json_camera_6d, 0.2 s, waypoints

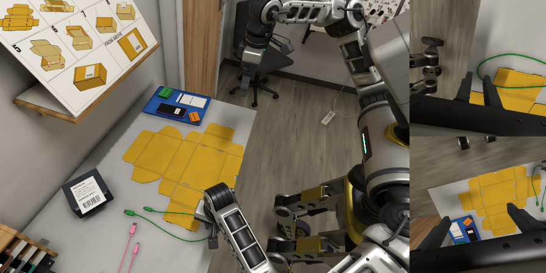R 135 -172 691, -5 66 75, -35 70 -63, 110. L 25 287 703, -4 66 75, -94 -28 19, 22. Base. Camera 770, 5 -66 -75
{"right": {"position": [0.135, -0.172, 0.691], "rotation": [0.936, 0.293, -0.197, -0.350, 0.696, -0.627], "gripper": 0.110}, "left": {"position": [0.025, 0.287, 0.703], "rotation": [-0.341, 0.699, -0.628, -0.939, -0.284, 0.193], "gripper": 0.022}, "base": [0.000, 0.000, 0.000]}

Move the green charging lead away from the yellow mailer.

{"right": {"position": [0.135, -0.172, 0.691], "rotation": [0.935, 0.293, -0.197, -0.350, 0.696, -0.626], "gripper": 0.110}, "left": {"position": [0.024, 0.299, 0.715], "rotation": [-0.342, 0.702, -0.624, -0.939, -0.287, 0.192], "gripper": 0.022}, "base": [0.000, 0.000, 0.000]}
